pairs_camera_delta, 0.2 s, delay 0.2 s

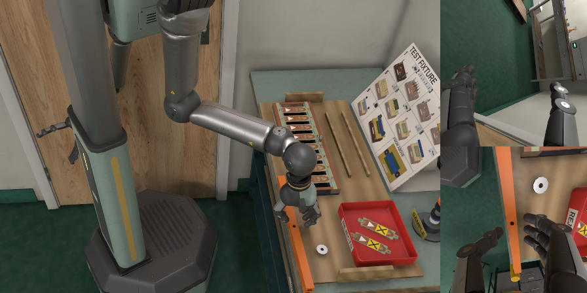R 206 192 1212, 8 69 72, 99 -11 0, 35, tips 0 -27 144, 23 26 146, 0 26 147, -23 26 146. L -598 1 1643, -66 75 -10, -61 -60 -52, 126, tips 0 76 145, 23 -74 147, 0 -74 147, -23 -74 147. Base. Camera 1845, 3 -70 -71

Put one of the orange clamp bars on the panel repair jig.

R: position x=-1 y=+4 z=+2 rotation rx=-0.3 ry=-0.4 rz=-0.3 grip=+1 thumb thumb_x=+0 thumb_y=-1 thumb_z=+0 index index_x=+0 index_y=+0 index_z=+0 middle middle_x=+0 middle_y=+1 middle_z=-1 ring ring_x=+0 ring_y=+0 ring_z=+0 | L: position x=+0 y=+0 z=+0 | base forward=+0 left=+0 turn_left=+0.0
